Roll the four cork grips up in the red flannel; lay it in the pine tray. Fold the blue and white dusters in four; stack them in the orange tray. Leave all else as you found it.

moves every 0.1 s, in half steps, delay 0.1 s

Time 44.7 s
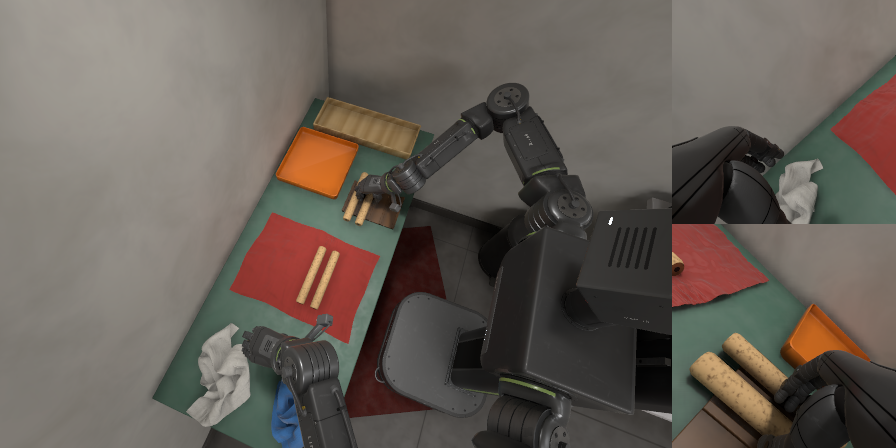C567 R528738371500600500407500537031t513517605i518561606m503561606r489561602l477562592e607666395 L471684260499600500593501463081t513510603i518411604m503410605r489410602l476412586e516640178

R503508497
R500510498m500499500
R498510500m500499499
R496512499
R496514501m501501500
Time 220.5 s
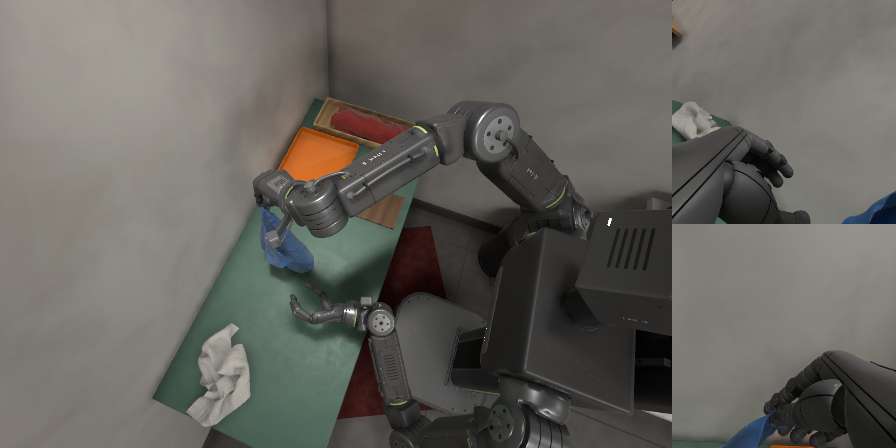C567 R467650324471595509440474576000t513540604i522544606m502537605r489538602l476540591e557614335 L481704290432500573573500568032t513482604i518438605m503439605r489438602l477436591e545732206

hold
hold
hold
hold
L499504506500494500500t500504500i500496500m500496500r500496500l500497500
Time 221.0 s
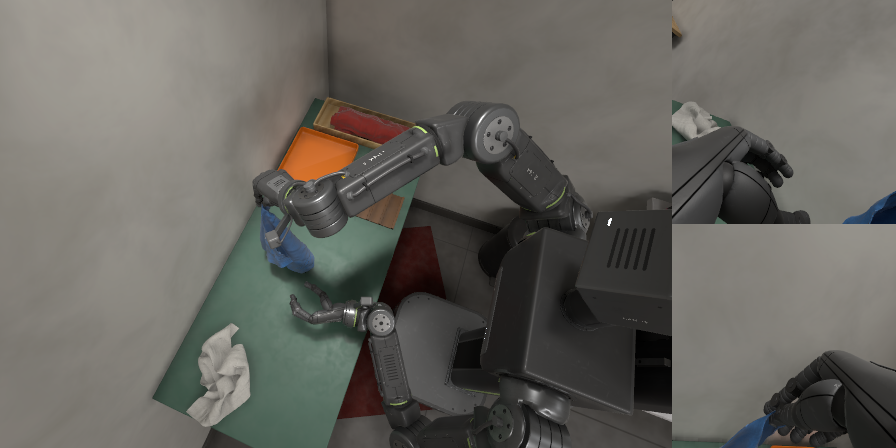C567 R467650324471595509440474576000t513540604i522544606m502537605r489538602l476540591e557615335 L481704290432500573573500568032t513482604i518438605m503439605r489438602l477436591e545732206

L501504515500488500500e523520555
R494502501 L504506526500482500500l500497500e541528586
L506506534500476500500e556530608
L509506539500472500500t500501500e561524620
L508504543500470500500e560514624
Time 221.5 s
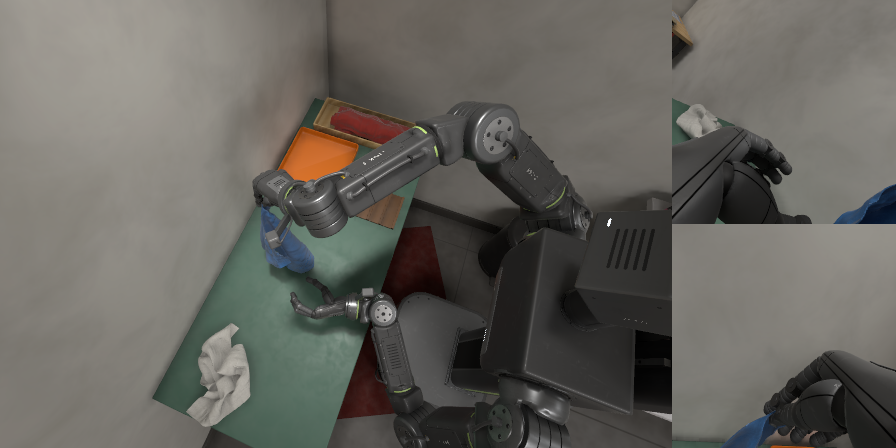C567 R467650324471595509440474576000t513540604i522544606m502537605r489538602l476540591e557615335 L482704293426500567567500574039t513486604i518434605m503435605r489434602l477433592e549735215

L504506542500470500500
L496506540500472500500e515490598
L486506540500474500500e493482585
L478504538500478500500e493480581
L476504531500482500500e502482575
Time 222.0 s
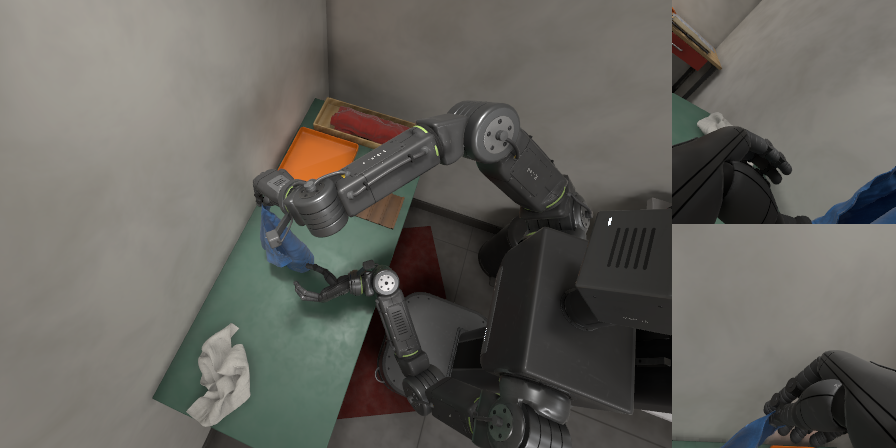C567 R467650324471595509440474576000t513540604i522544606m502537605r489538602l476540591e557615335 L482705301414500550550500586040t513487604i518434605m503435605r489434602l477432592e555735234

L480504524500486500500e509484562
L486504513e510490544
hold
L496504501
hold
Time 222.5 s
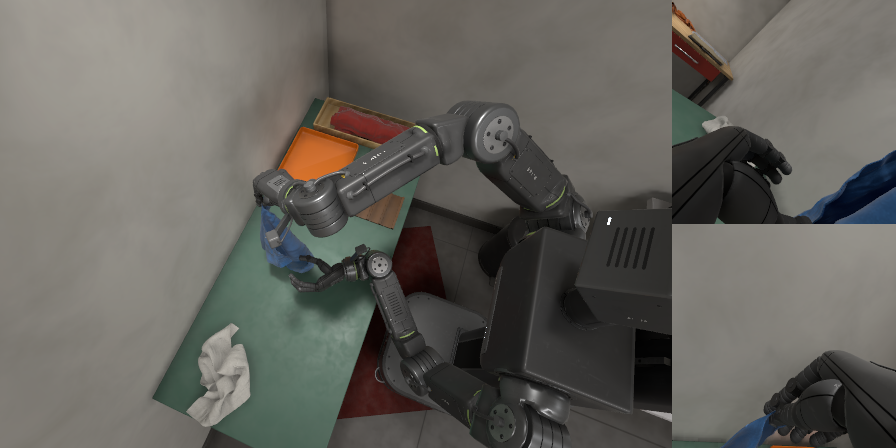C567 R467650324471595509440474576000t513540604i522544606m502537605r489538602l476540591e557615335 L478705305409499542542501591040t513487604i518434605m503435605r489434602l477432592e554733244

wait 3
L495504503
L491506504500500498500
L485506509
L483506510
L479504511e489488520
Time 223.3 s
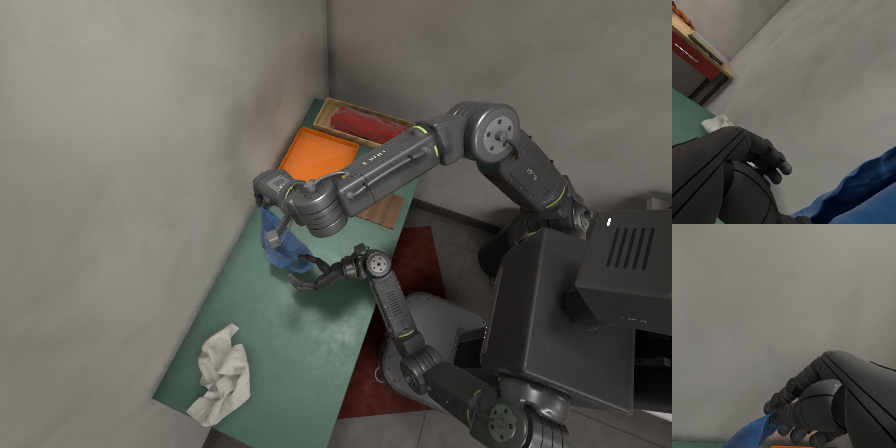C567 R467650324471595509440474576000t513540604i522544606m502537605r489538602l476540591e557615335 L478705306409500542542500591040t513487604i518434605m503435605r489434602l477432592e554732245

L474504512e483486518
L470504511e479484518
L469504511e481484518
L473504510e484486517
L478504507e488490516
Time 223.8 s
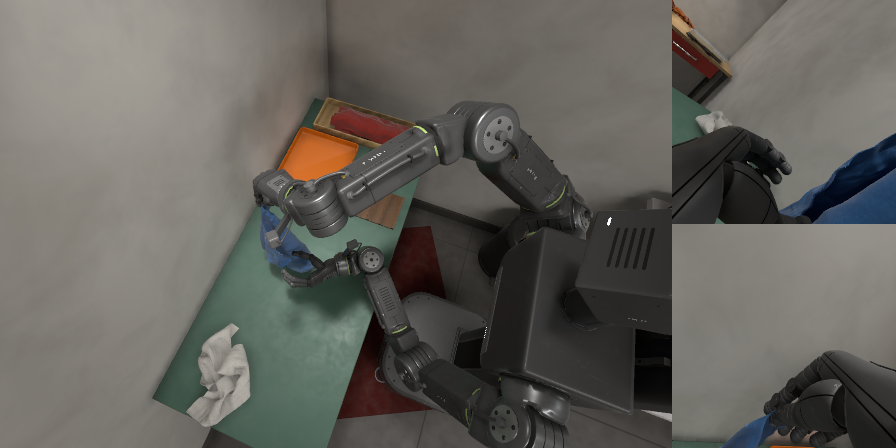C567 R467650324471595509440474576000t513540604i522544606m502537605r489538602l476540591e557614335 L473705309409500542542500591040t513487604i518434605m503435605r489434602l477432592e550730247

L484504504
hold
hold
hold
hold
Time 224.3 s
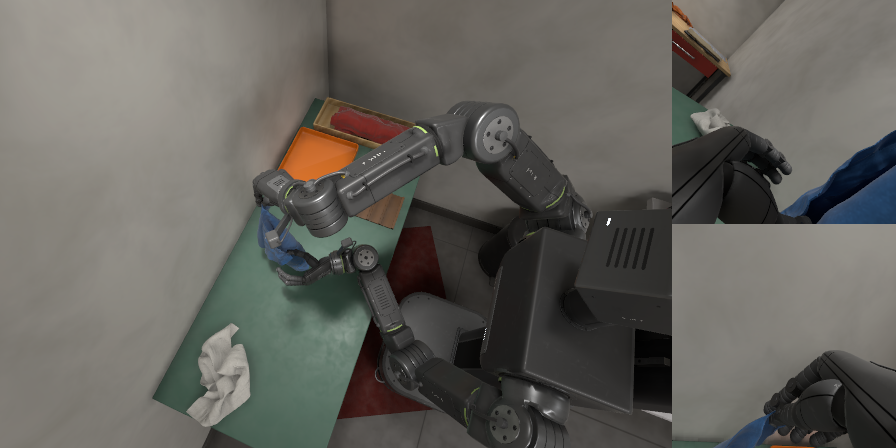C567 R467650324471595509440474576000t513540604i522544606m502537605r489538602l476540591e557615335 L470705310409500542542500591040t513487604i518434605m503435605r489434602l477432592e547729247

hold
hold
hold
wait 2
Lt500497500i500503500m500503500r500504500l500504500
Lt500495500i500505500m500505500r500506500l500506500
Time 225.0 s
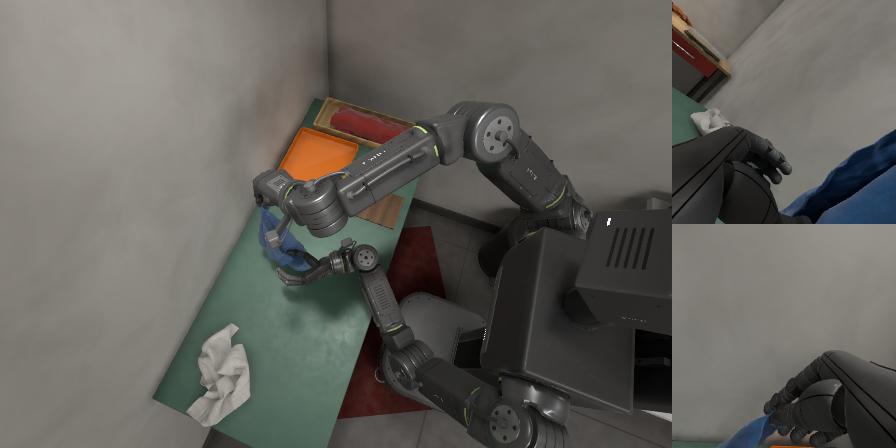C567 R467650324471595509440474576000t513540604i522544606m502537605r489538602l476540591e557615335 L470705310409500542542500591040t513487604i518434605m503435605r489434602l477432592e547729247

Lt500495500i500505500l500506500
Lt500496500i500505500m500505500r500506500l500505500
Lt500496500i500505500m500505500r500506500l500505500
Lt500496500i500505500m500505500r500506500l500505500
Lt500496500i500505500m500505500r500506500l500505500
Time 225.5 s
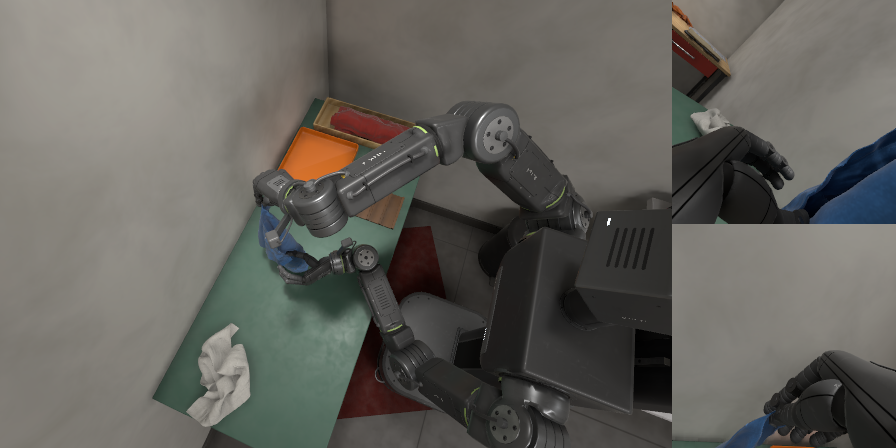C567 R467650324471595509440474576000t513540604i522544606m502537605r489538602l476540591e557615335 L470705310409500542542500591026t513481604i518442605m503442605r489443603l477441592e547729247

Lt500496500i500505500m500505500r500506500l500505500
Lt500496500i500505500m500505500r500506500l500505500
Lt500496500i500505500m500505500r500506500l500505500
Lt500495500i500505500m500505500r500506500l500505500
Lt500495500i500506500m500505500r500506499l500505500
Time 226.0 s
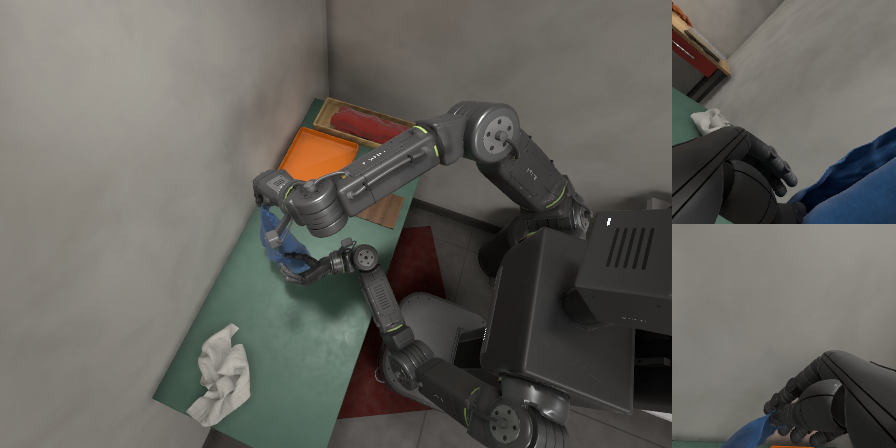C567 R467650324471595509440474576000t513540604i522544606m502537605r489538602l476540591e557615335 L470705310409500542542500591013t513475605i518449605m503450605r489453603l476449592e547729247

Lt500495500i500506500m500505500r500506499l500505500
Lt500495500i500506500m500505500r500505500l501505500
Lt500495500i500506499m500505500l501505500
Lt500495500i500506498m500505500l500505500
Lt500494500m500505500
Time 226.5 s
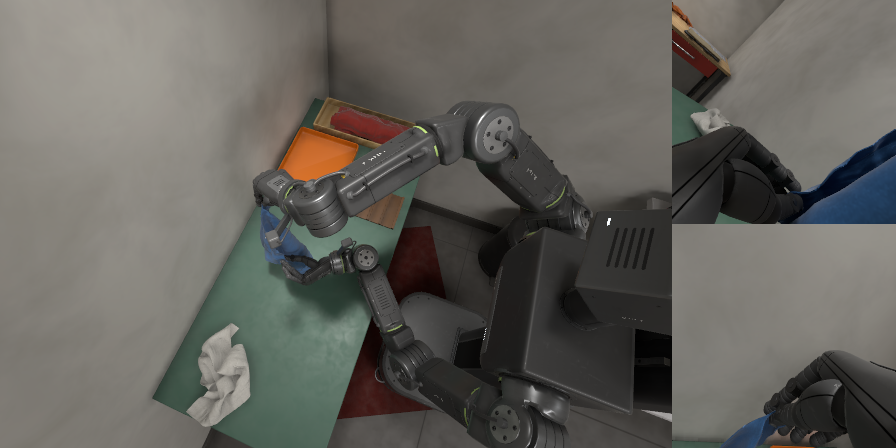C567 R467650324471595509440474576000t513540604i522544606m502537605r489538602l476540591e557615335 L470705310409500542542500591000t513468605i518457606m503457605r489461602l477457592e547729247

Lt500492499l500502500
Lt500491497i499502499m500503498
Lt502483494i498507498m501506497
Lt503476490i498511496m501508496
Lt503475489i498512495m501508496
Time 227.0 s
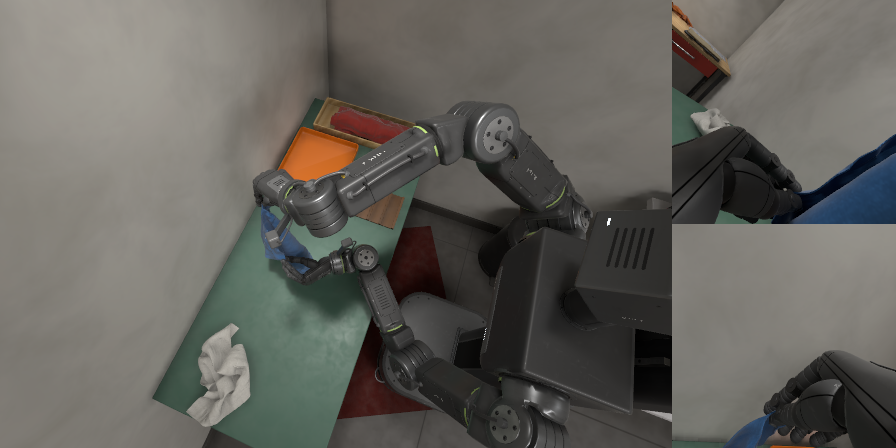C567 R467650324471595509440474576000t513540604i522544606m502537605r489538602l476540591e557615335 L470705310409500542542500591000t512466605i518458605m503459606r489461602l477460592e547729247

hold
L496504501t502476490m502508496
hold
L495504503
Lt501476489
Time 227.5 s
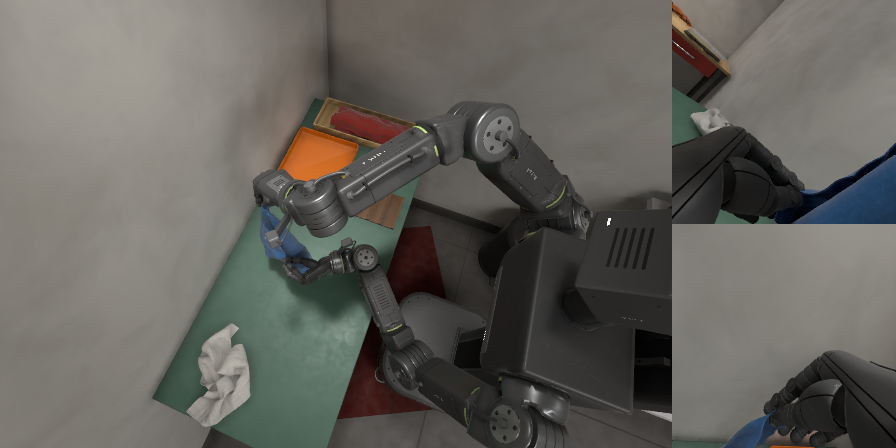C567 R467650324471595509440474576000t513540604i522544606m502537605r489538602l476540591e557615335 L470705310409500542542500591000t514464605i521460605m506460607r489461602l477460592e547729247

L495504503
hold
hold
L496504501
L495504503
hold
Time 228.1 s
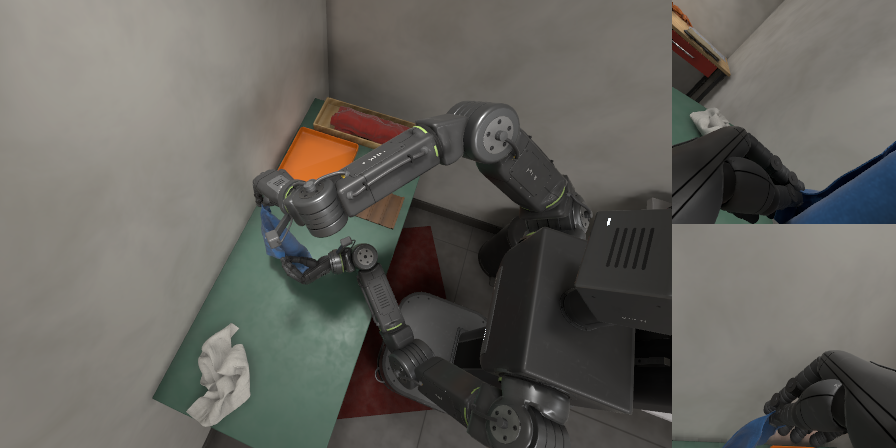C567 R467650324471595509440474576000t513540604i522544606m502537605r489538602l476540591e557615335 L470705310409500542542500591000t515464605i521460605m507460607r489461602l477460592e547729248

hold
L496504501
hold
hold
hold
hold
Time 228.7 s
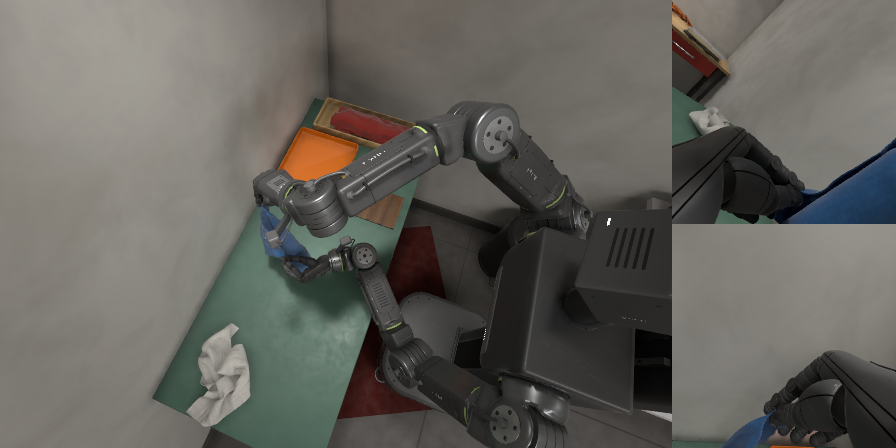C567 R467650324471595509440474576000t513540604i522544606m502537605r489538602l476540591e557615335 L470705311409500542542500591000t515464605i521460605m507460607r489461602l477460592e547728249

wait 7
R496504501 L495502497500508500500e498500493
R497504503500498498500 L494500492500514500500e491504477
R501506506500496498500 L491496485500526498500e479508454
R502506509500492498500 L490492483500534498500e478510439
R503506511500490498500 L488490481499540498500
R503508511502490499500 L486490480498542500500
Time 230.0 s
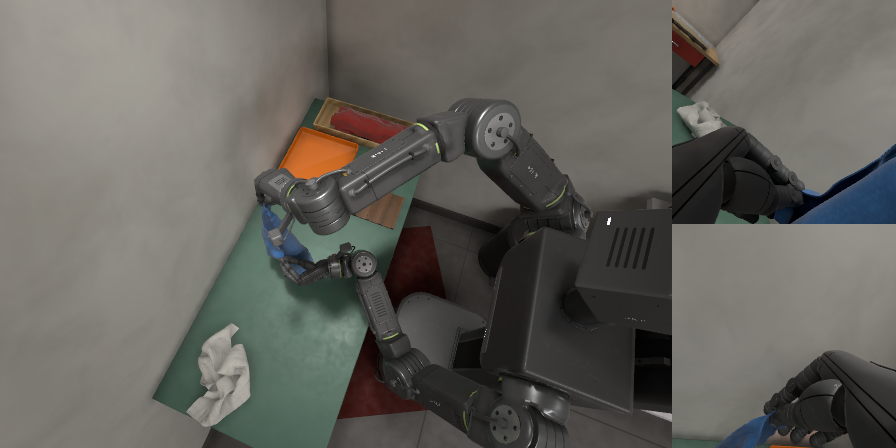C567 R468650325471595509438474575000t513540604i522544606m502537605r489538602l476540591e558614337 L469704309414501552552499586000t515464605i521460605m507460607r489461602l477460592e544729241

R505508514503490497500 L486490480498542500500
R503508511501490496500 L486488480500542500500
R503506511501490496500 L486488480500542500500
R503506511500492498500 L486488480498544500500
R505506514500492498500 L486488480498544500500
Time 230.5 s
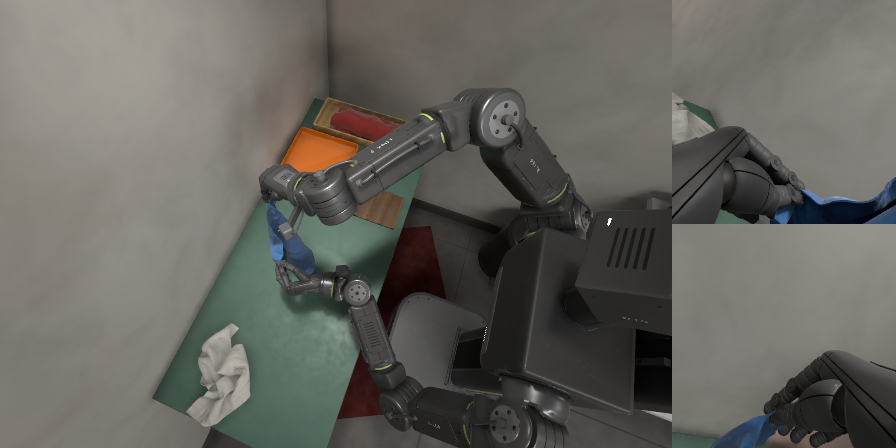C567 R470651327472596508433475569000t513540604i522544606m502537605r489538602l476540591e561613342 L467701306433501575575500567000t515464605i521460605m507460607r489461602l477460592e539730225

R505508514500492498500 L486488480498544500500
R505508512500490498500 L486490482500542500500
R505508512501490496500 L486490482500542500500
R505508512501490496500e544482540 L486488482500542500500e448446425
R505508514501490496500 L487486485498544500500e419404410
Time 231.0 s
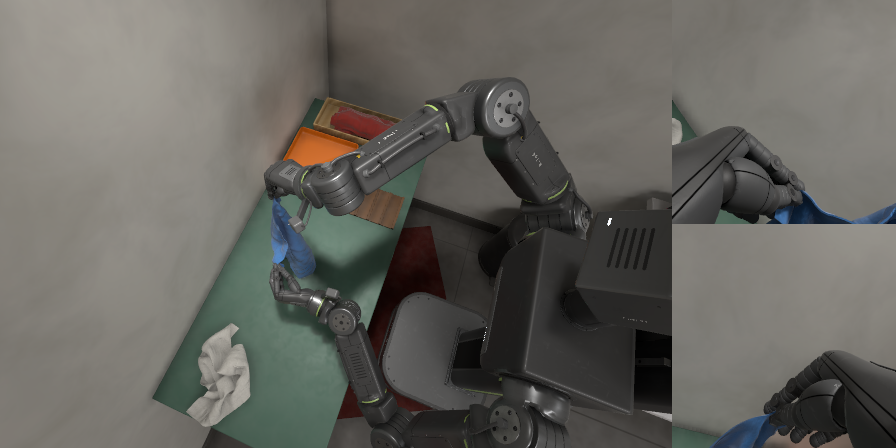C567 R472652330472596506428475565000t513541604i522544606m502538605r489538602l476540591e563613347 L466698303459502591591500541000t515463605i521460605m507459607r489461602l477460592e533725208

R505508512500490498500 L485486484498544500500e402364404
R505508512500490498500 L482490479496542499500e409348412
R505508512500490498500 L481490477494540499500e427350428
R507510512503490497500 L484488480490538500500e443360447
R511510513503490497500 L490482483485538502500e449360463
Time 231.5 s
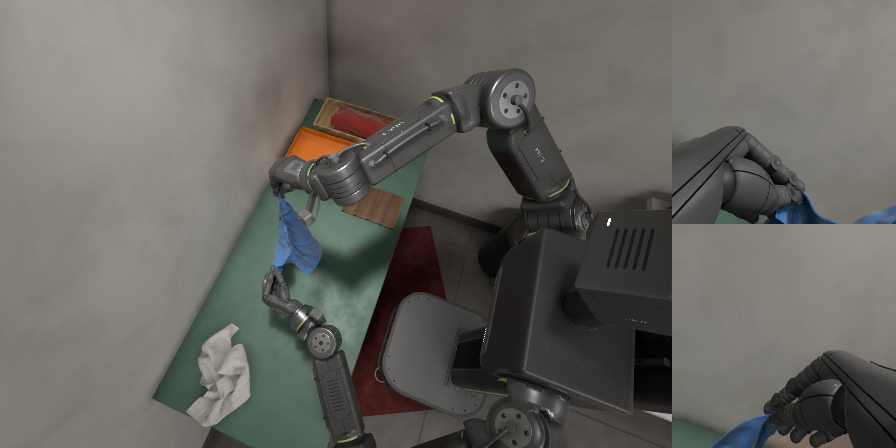C567 R475654333474596505423476559000t513541604i522544606m502538605r489538602l476540591e567612351 L465694301488503599599501512000t514463605i522460605m507459607r489461602l477460592e517702190

R513512514503488497500 L491480485479536503500e457360473
R513514514501488496500 L493476486476536506500e465364481
R513516514501488496500 L493476488476534506500e474372489
R513516514501488496500 L495476488475534508500
R514516512503488497500 L494476490476534506500
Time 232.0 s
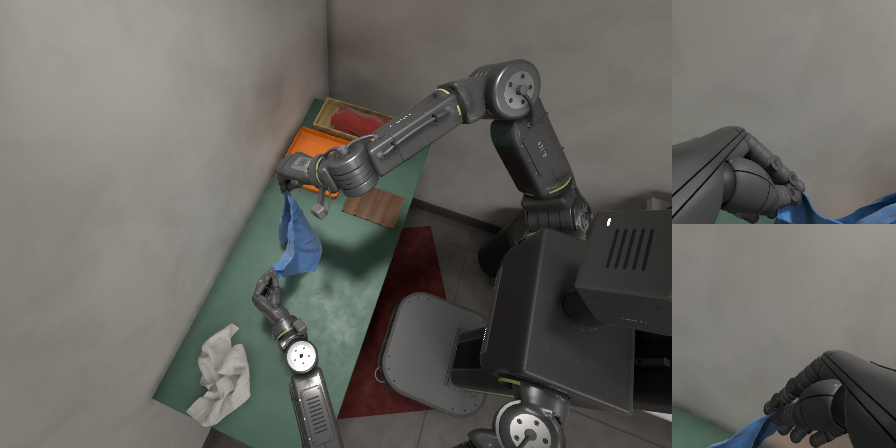C567 R478656335475597504418477552000t513541604i522543606m502538605r489538602l476540591e570613356 L466690298513517598599503486000t514463605i521460605m507459607r489461602l477460592e510678184

R516516512503488497500 L496474491476534506500
R516516512503488497500 L496474491476536506500
R515514514501488496500 L496474493475536508500e492416517
R513514514501488496500 L496474493475536508500e494432517
R513514514501488494500 L498476493475534508500e493448519
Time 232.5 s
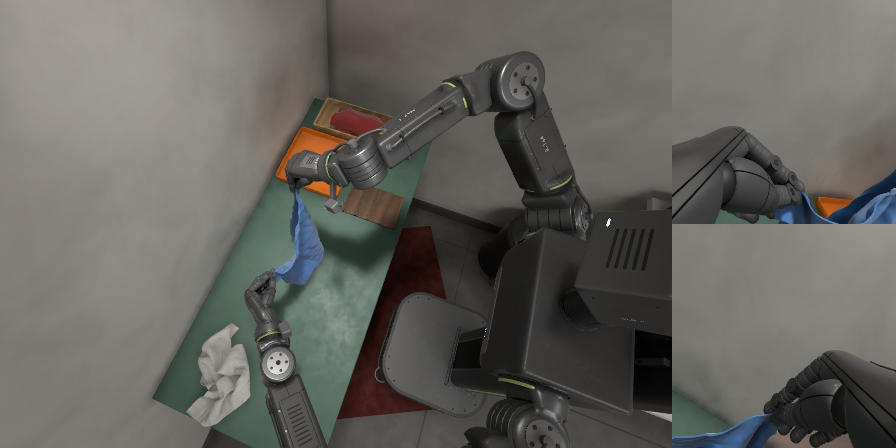C567 R482658338476597504413477545000t513541604i522543606m502538605r489538602l476540591e574614361 L466684296534534588593504462000t514463605i521460605m507459607r489461602l477460592e508662185

R514516512503488495500 L498476493475532508500e492450523
R517516508503488497500 L500478492475528510500e496454517
R519514507503488497500 L506480491474522514500e499452512
R522514501501490496500 L515482491472514520500e505444503
R525512498501490496500 L521484491471506526500e511432497
